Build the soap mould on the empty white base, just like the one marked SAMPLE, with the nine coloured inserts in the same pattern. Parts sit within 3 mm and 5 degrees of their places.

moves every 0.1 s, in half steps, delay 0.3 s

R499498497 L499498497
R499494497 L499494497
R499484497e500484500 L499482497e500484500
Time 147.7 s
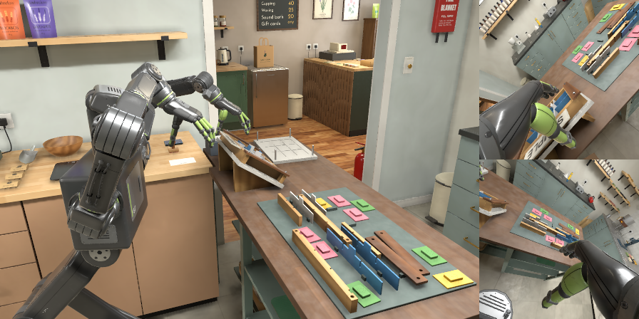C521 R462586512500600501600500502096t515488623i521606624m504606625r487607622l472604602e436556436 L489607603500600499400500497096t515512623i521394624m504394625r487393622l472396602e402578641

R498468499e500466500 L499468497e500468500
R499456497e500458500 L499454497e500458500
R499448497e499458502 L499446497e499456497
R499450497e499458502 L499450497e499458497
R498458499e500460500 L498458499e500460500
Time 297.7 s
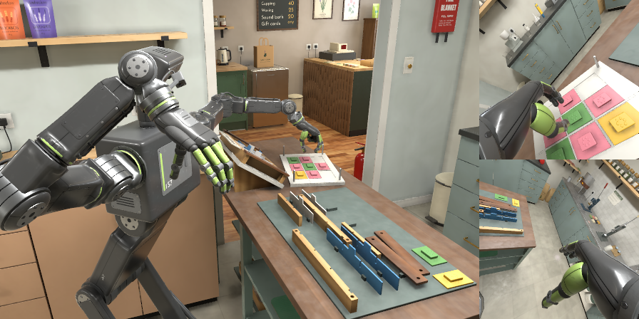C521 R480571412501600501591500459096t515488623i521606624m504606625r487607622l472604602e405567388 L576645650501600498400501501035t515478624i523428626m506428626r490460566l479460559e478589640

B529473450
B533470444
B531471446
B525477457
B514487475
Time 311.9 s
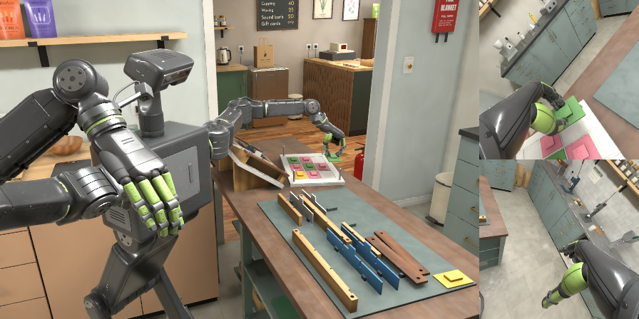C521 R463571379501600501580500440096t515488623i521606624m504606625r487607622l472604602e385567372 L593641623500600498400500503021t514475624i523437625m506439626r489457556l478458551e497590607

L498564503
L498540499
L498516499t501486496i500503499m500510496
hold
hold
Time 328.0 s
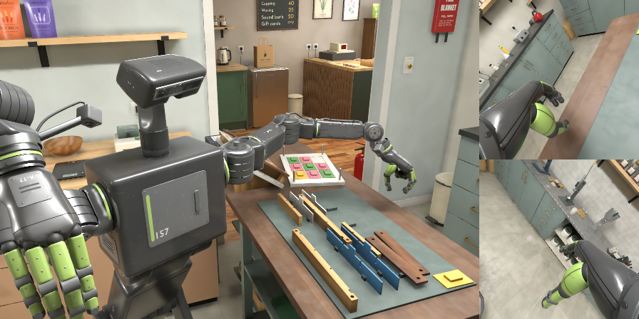C521 R448571340501600500564500423096t515488623i521606624m504606625r487607622l472604602e370567351 L634645546500600498403500524036t515479624i524428625m506428626r490460566l479461559e536590553

L501478429500524500500
L503484408500528500500
L505488402500532500500
L505492398500534500500
L504494397500534500500
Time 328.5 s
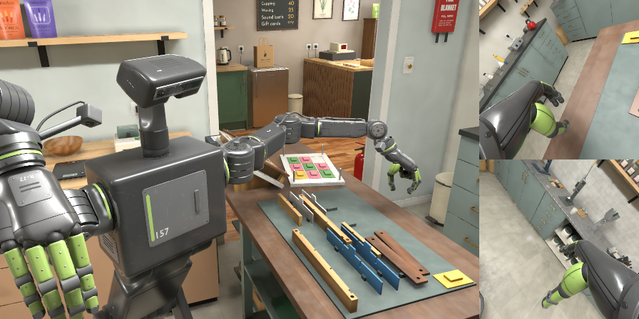C521 R448571340501600500564500423096t515488623i521606624m504606625r487607622l472604602e370567351 L634640534500600498407500537036t515479624i524428625m506428626r490460566l479461559e539590551

L501496397500534500500
L503496398498532499500
L504496397498532499500
L503498398500534500500
L503502398500534500500
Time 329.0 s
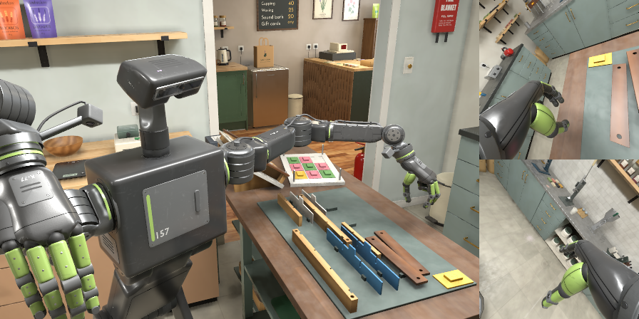C521 R448571340501600500564500423096t515488623i521606624m504606625r487607622l472604602e370567351 L636639506499600499424500565036t515479624i524428625m506428626r490460566l479461559e548591544

L503506398500532500500
L501510400498532499500
L502518403499532497500
L501532407501530498500
L501544415500528500500
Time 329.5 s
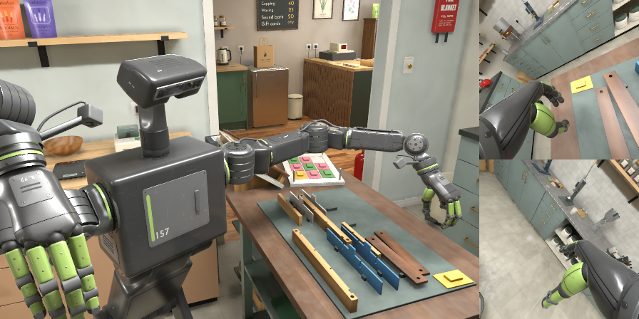C521 R448571340501600500564500423096t515488623i521606624m504606625r487607622l472604602e370567351 L637640478499600499448501585036t515479624i524428625m506428626r490460566l479461559e560593530

L500554435498522499500
L500560457498514499500
L497548479500508500500e512510472
L497530493
L498512499
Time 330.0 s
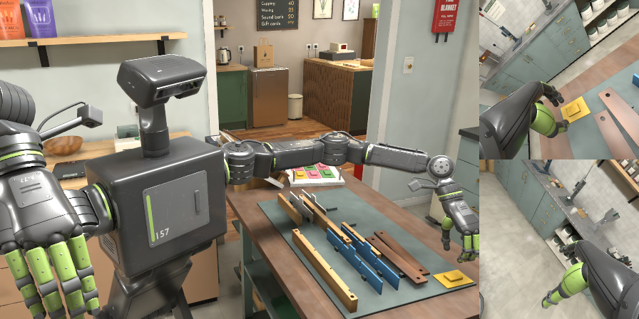C521 R448571340501600501564500423096t515488623i521606624m504606625r487607622l472604602e370567351 L638653456499600499471501596036t515479624i524428625m506428626r490460566l479461559e568598514

hold
L497498501
hold
hold
hold
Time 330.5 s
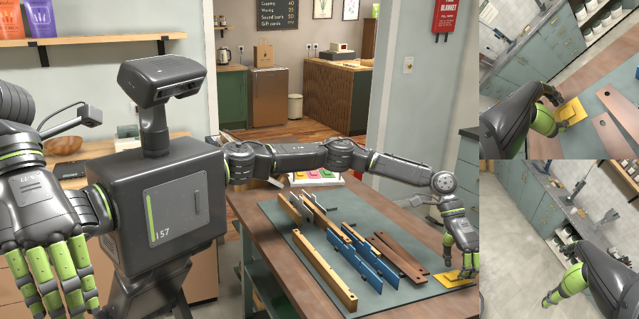C521 R448571340501600501564500423096t515488623i521606624m504606625r487607622l472604602e370567351 L638659454499600499473501596036t515479624i524428625m506428626r490460566l479461559e569599512

hold
hold
L496494502
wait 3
L497500501
L497504501
L497508501
L497508501
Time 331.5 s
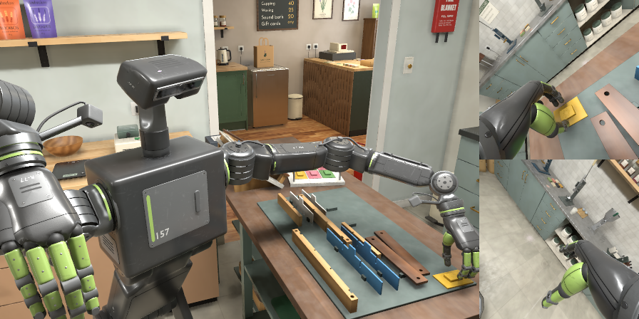C521 R448571340501600501564500423096t515488623i521606624m504606625r487607622l472604602e370567351 L638659454499600499473501596036t515479624i524428625m506428626r490460566l479461559e569598513

L497508501
L498508499
L497508498
L496506499
L497506501500502500500
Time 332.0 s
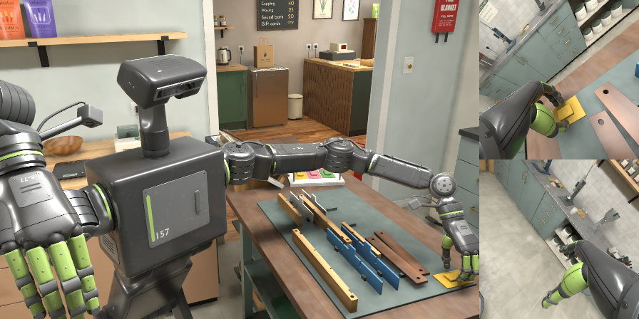C521 R448571340501600501564500423096t515488623i521606624m504606625r487607622l472604602e370567351 L638662454499600499473501596036t515479624i524428625m506428626r490460566l479461559e569600512

L497506501
L497506501
L497496501
hold
Lm500499500
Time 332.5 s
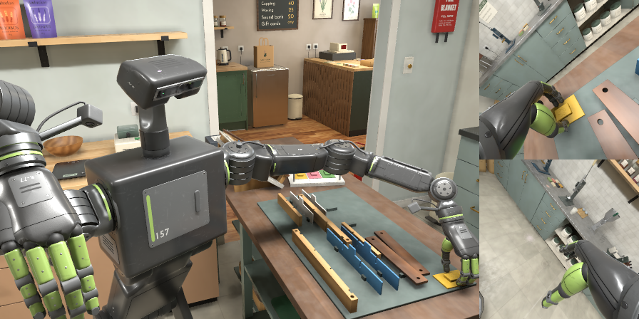C521 R448571340501600501564500423096t515488623i521606624m504606625r487607622l472604602e370567351 L638664454500600498474501596036t515479624i524428625m506429625r490460566l479461559e569600511

hold
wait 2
Lt500495500i500505500m500505500
hold
Li500505500m500505500
Lt500502500i499500500m500505500
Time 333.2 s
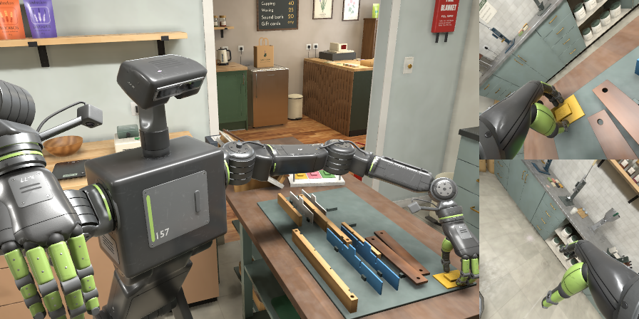C521 R448571340501600501564500423096t515488623i521606624m504606625r487607622l472604602e370567351 L638663454499600499474501596034t515478624i524429625m506429625r490460566l479461559e569600511

Li500498500m500505500
L497498501m500505500
Lm500505500
Lt501498500i500501500m500501500
Lt501492499i499504499m500502499r500500499l500500499
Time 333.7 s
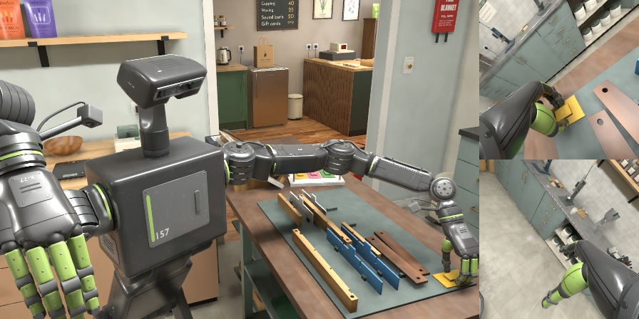C521 R448571340501600501564500423096t515488623i521606624m504606625r487607622l472604602e370567351 L638663454499600499474501596029t515478624i524431625m506437625r490460566l479461559e569600511

Lt501486497i499507498m500504497r500500497l500500497
L497494501t501486497i499507499m499506497
L497482501i500504499m499507497r500500497l501500497
L497466501t500488497i500505499m499509496r500500497
L497448501m500510497r500500497l501499498
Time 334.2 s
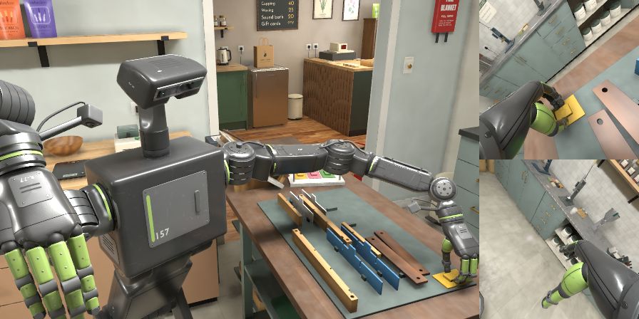C521 R448571340501600501564500423096t515488623i521606624m504606625r487607622l472604602e370567351 L638663454499600499474501596022t516474624i523436624m506438625r490460564l479461557e569600511

L497436501m500509497r500500497l500500498
L498426499
L498430499r500499497l500500498
L497446501
L497466501
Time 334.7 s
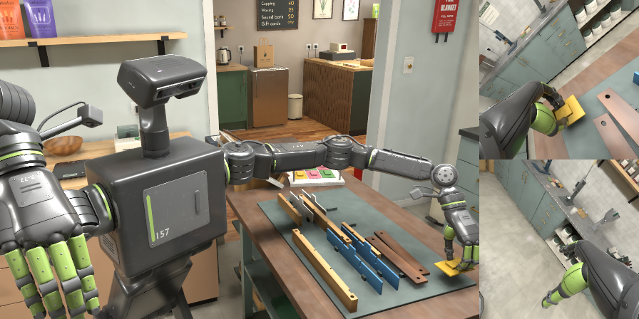C521 R448571340501600501564500423096t515488623i521606624m504606625r487607622l472604602e370567351 L638650454499600499474501596021t515474624i523437625m506438625r490460559l479461554e569596514

Lr499499499l500499499
hold
hold
Lt499487497r500499499l500499499
L497496501
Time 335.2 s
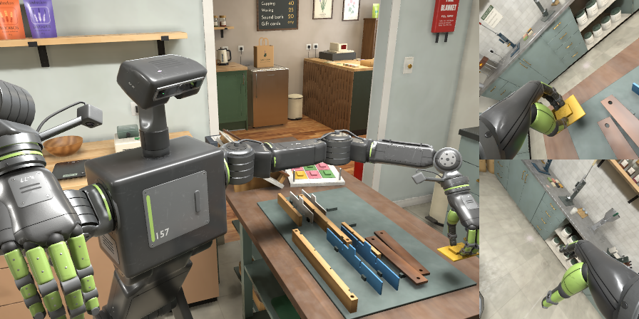C521 R448571340501600501564500423096t515488623i521606624m504606625r487607622l472604602e370567351 L638642454499600499474501596021t515474624i523437625m506438625r490459557l479459552e569595514

hold
hold
hold
B497502501
B490506504
B481511507
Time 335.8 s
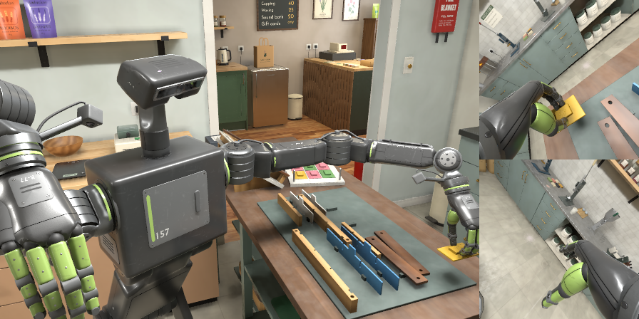C521 R448571340501600501564500423096t515488623i521606624m504606625r487607622l472604602e370567351 L638642454499600499474501596021t515474624i523437624m506438625r490458556l478458551e569595514

B472515510
B464519513
B458523516
B452527518
B447529520
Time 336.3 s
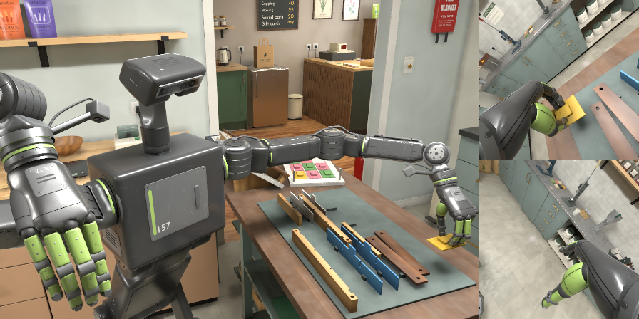C521 R448572353501600501567500425096t515488623i521606624m504606625r487607622l472604602e370567362 L635642473499600499471501596021t515474624i523437624m506438625r490458556l478458551e564594532

B444530521
B442531522
B441532522
B441532522
B443531521
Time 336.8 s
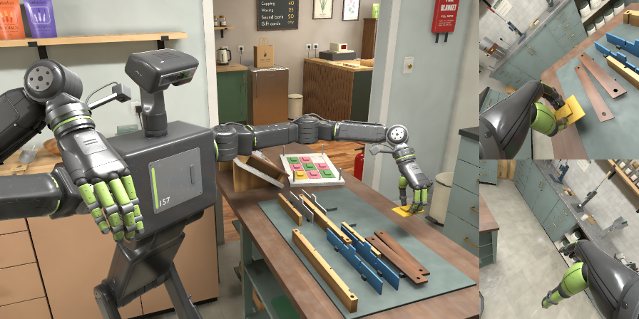C521 R449571386501600501572500431096t515488623i521606624m504606625r487607622l472604602e370567389 L626642520499600499464501593021t515474624i523437624m506438625r490458556l478458551e551594572

B446530520
B450528519
B456524517
B463520514
B470517511
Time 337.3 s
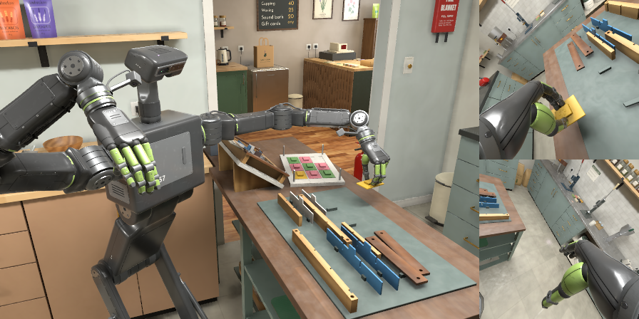C521 R447571421501600500577500437096t515488623i521606624m504606625r487607622l472604602e368567417 L612642568499600499456501590021t515474624i523437624m506438625r490458556l478458551e534595614

B477513509
B486508506
hold
hold
hold
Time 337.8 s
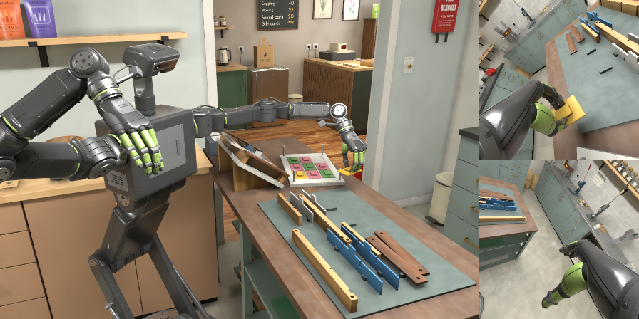C521 R444571438501600500580500440096t515488623i521606624m504606625r487607622l472604602e366567431 L604642592500600498453501588021t515474624i523437624m506438625r490458556l478458551e524594634

hold
hold
hold
hold
hold
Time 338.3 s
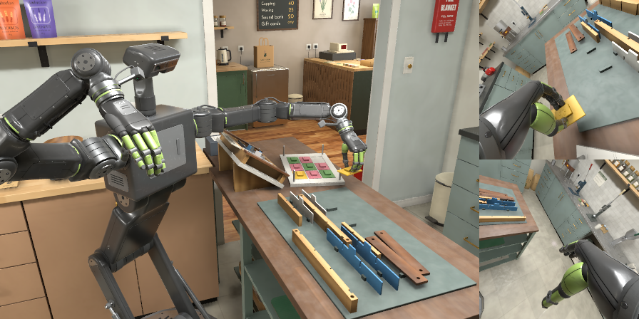C521 R445572437501600501580500440096t515488623i521606624m504606625r487607622l472604602e367567431 L605642591499600499453501588021t515474624i523437624m506438625r490458556l478458551e524595634

hold
hold
L495496511500496500500
L491496528500490500500
L488496554500480500500
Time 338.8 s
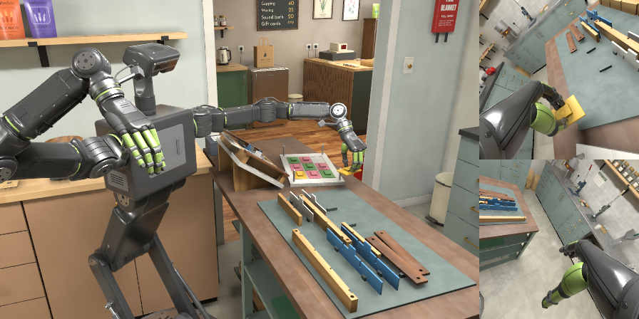C521 R445571437501600501580500440096t515488623i521606624m504606625r487607622l472604602e367567431 L605642591499600499453501588021t515474624i523437624m506438625r490458556l478458551e524595634

L485496574500474500500
L482496589500468500500
L481496593501464498500
L480496595501464498500
L480496595500466500500
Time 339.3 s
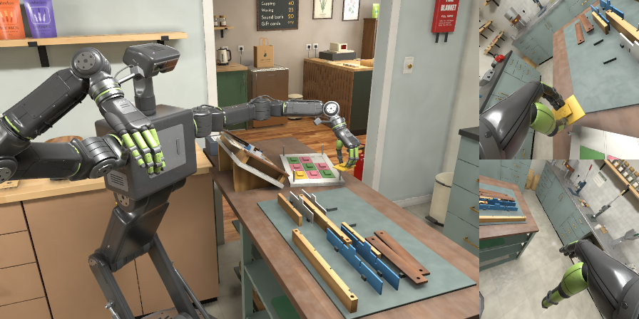C521 R445571438501600501580500440096t515488623i521606624m504606625r487607622l472604602e366567431 L602642607499600499436501577021t515474624i523437624m506438625r490458556l478458551e516594644

L480496595500466500500
L480496595500464500500
L480498595500464500500
L480500595500464500500
L480504595502464501500
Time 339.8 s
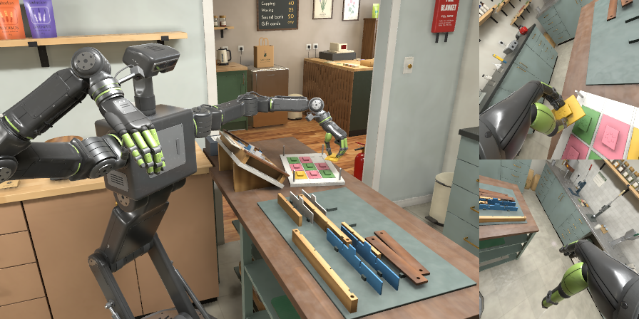C521 R445571438501600501580500440096t515488623i521606624m504606625r487607622l472604602e367567431 L597642634500600499414501551021t515474624i523437624m506438625r490458556l478458551e503592655

L480510595503464499500e473502518
L481520593501464498500e477502513
L482532589500466500500
L484548571500474500500
L489554553501480498500
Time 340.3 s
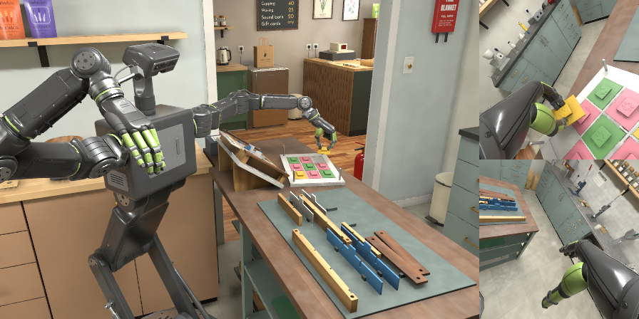C521 R445571438501600501580500440096t515488623i521606624m504606625r487607622l472604602e367567431 L592646663500600499401500515021t515474624i523437624m506438625r490458556l478458551e494591660

L493546529503488499500
L496532509
L498516499
L499502497500500500500
L498496499
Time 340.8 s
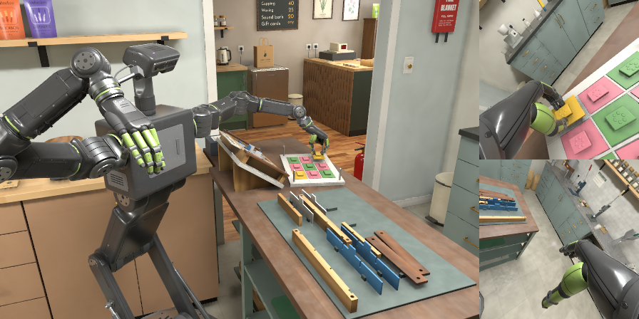C521 R445571438501600501580500440096t515488623i521606624m504606625r487607622l472604602e367567431 L590659673500600499400500503021t515474624i523437624m506438625r490458556l478458551e495591660

hold
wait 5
L499498497
hold
L499498497
Lt499488497i499505499m500508497r500499500
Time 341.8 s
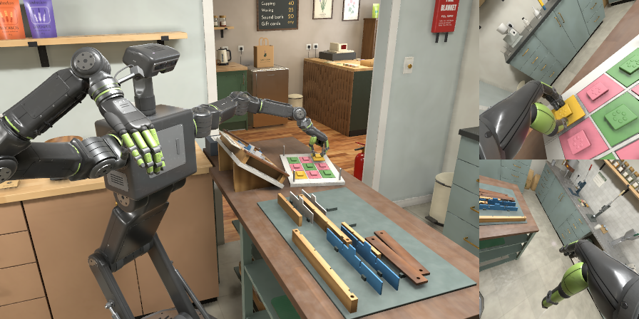C521 R445571438501600501580500440096t515488623i521606624m504606625r487607622l472604602e367567431 L590659673500600499400500503021t515474624i523437624m506438625r490458556l478458551e495592660

hold
hold
L498498499500498500500
L498500499
L499502497500498500500
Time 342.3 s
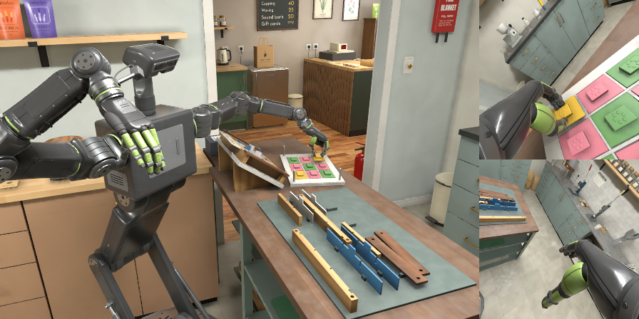C521 R445571438501600501580500440096t515488623i521606624m504606625r487607622l472604602e367567431 L590659673500600499400500503021t514474624i523437625m507438625r490457556l478458551e495592660

L501504498
L500504500
L498504499
L497504498
L498502499
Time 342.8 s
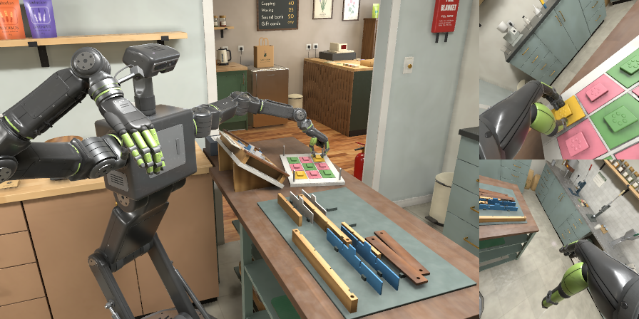C521 R445571438501600501580500440096t515488623i521606624m504606625r487607622l472604602e367567431 L591661673500600499400500501021t514474624i523437625m507438625r490457556l478458551e496592659

L498500499
Lt501487497
hold
hold
Lt500494499i500502499m500504498
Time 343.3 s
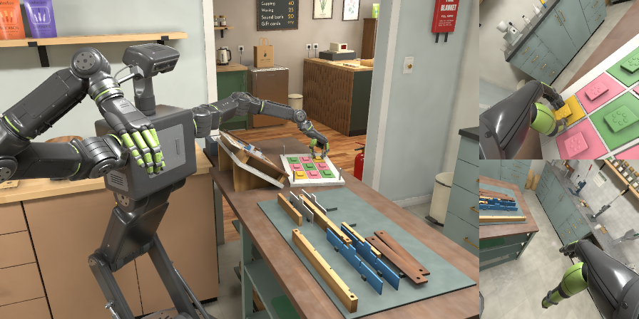C521 R445571438501600501580500440096t515488623i521606624m504606625r487607622l472604602e367567431 L591662673500600499400500501023t514475624i523437625m507438626r490457556l478458551e496592659

Lt499500500i500501500m500501500
Lt500502500i500498500m500498500
Lt500504500i500496500m500496500
Lt500505500i500492501m500489500r500501502l500501501
Lt501505500i500493501r500502504l501503503
Lt501504500i501493501m500494500r500501503l501502505
Lt501499500i501494500r500501506
Li501494500l500500502
Li500499500m499501500r500501505l500500502
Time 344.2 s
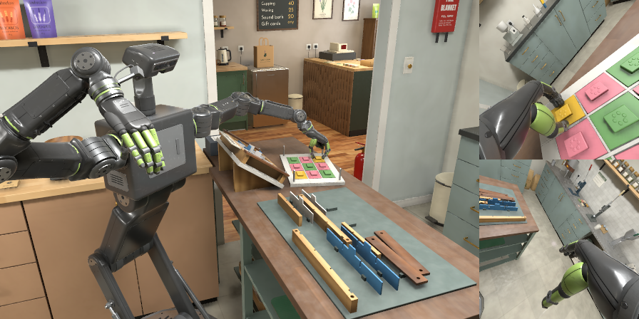C521 R445571438501600501580500440096t515488623i521606624m504606625r487607622l472604602e367567431 L590662673500600499400500501036t514481624i523431625m507427626r490459559l479461553e496592659

Lt500499500i500501500r500500502
Li500502500r500500502l500500502
Lt500496500m500502499l500500502
L498492499t501492499i499503500m500504499r500500498l501500500
L498484499r500500497l501499497
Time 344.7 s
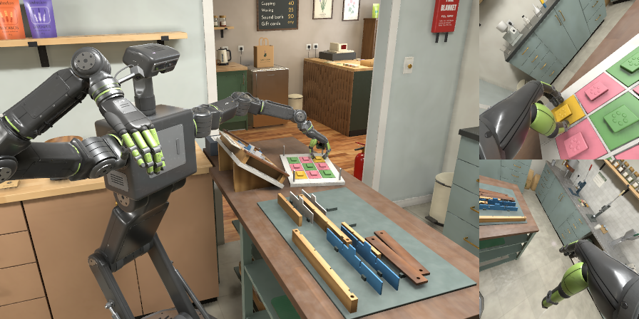C521 R445571438501600501580500440096t515488623i521606624m504606625r487607622l472604602e367567431 L590662673500600499400500501037t515479624i524427625m506428626r490460565l478461557e496592659

L496480495t500502500i500499500m500498500r500500501l500500501
L494480491i501499500r500500502l500500502
L488484482l500500502
L479492470l500500501
L476494465
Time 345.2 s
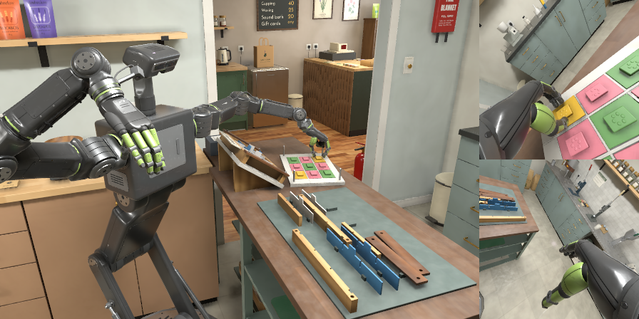C521 R445571438501600501580500440096t515488623i521606624m504606625r487607622l472604602e367567431 L590659672500600499400500501033t515476624i524428625m506428625r490460566l479461558e495591660

L477496463
L479502470
L488508482
L495512489
L499512494
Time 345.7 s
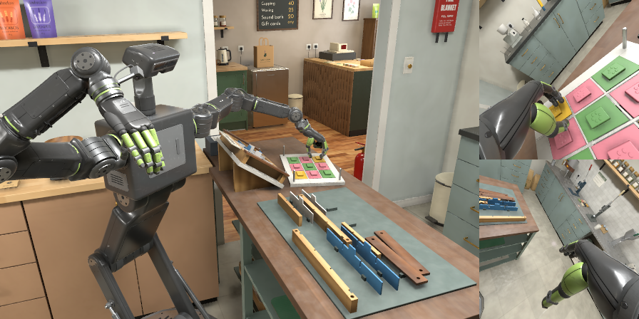C521 R445571438501600501580500440096t515488623i521606624m504606625r487607622l472604602e367567431 L584658664500600499400500501035t515478624i524428625m506427625r490460566l478461559e488587663

L499508497
hold
hold
L498496499
hold
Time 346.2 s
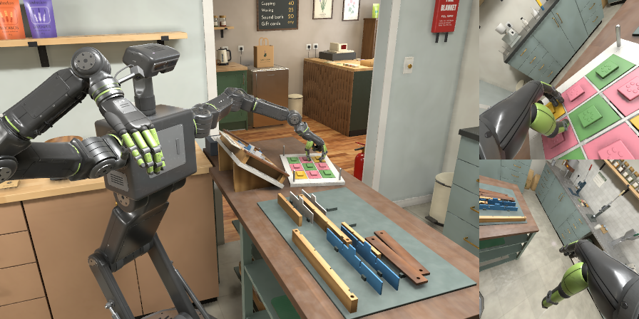C521 R445571438501600501580500440096t515488623i521606624m504606625r487607622l472604602e367567431 L584661662500600499400500501035t515478624i524428625m506427625r490460566l478461559e489587662

hold
L498498499
L499498502
L499496504
L499496504
L499496504
L498498503
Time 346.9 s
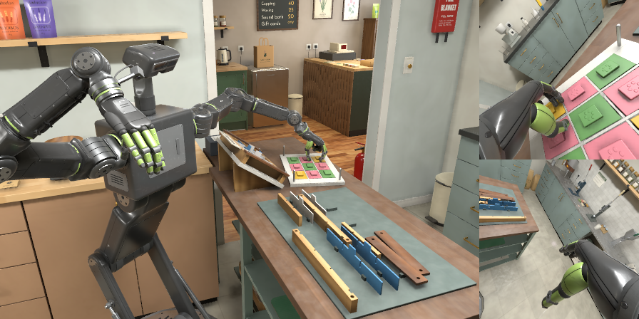C521 R445571438501600501580500440096t515488623i521606624m504606625r487607622l472604602e367567431 L584661663500600499400500501035t515478624i524428625m506427625r490460566l478461559e489588662

L499498502
hold
hold
hold
L498490499
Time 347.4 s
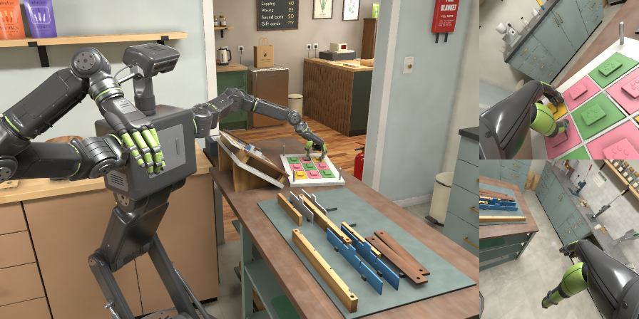C521 R445571438501600501580500440096t515488623i521606624m504606625r487607622l472604602e367567431 L584661664500600499400500501035t515478624i524428625m506427625r490460566l478461559e489588662

L498480496
L498468496
L498460496
L498464499
L498476499
L498488499
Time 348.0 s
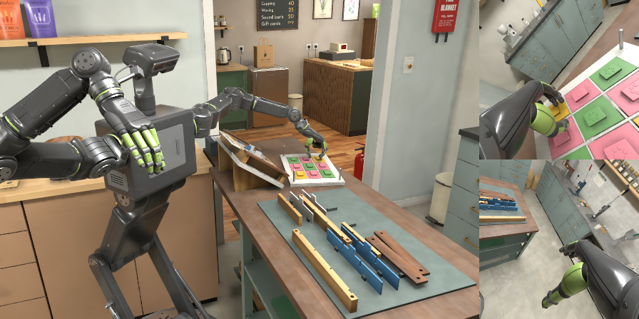C521 R445571438501600501580500440096t515488623i521606624m504606625r487607622l472604602e367567431 L584655664500600499400500501035t515478624i524428625m506427625r490460566l478461559e487587663

L498494499
hold
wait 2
L498488489t500498500i499501500
L497478476500498500500t500493499i499503499m500503499r500500499l501500499
L491474448t500498500i500501500m500501500r499500500l501500500e491492503
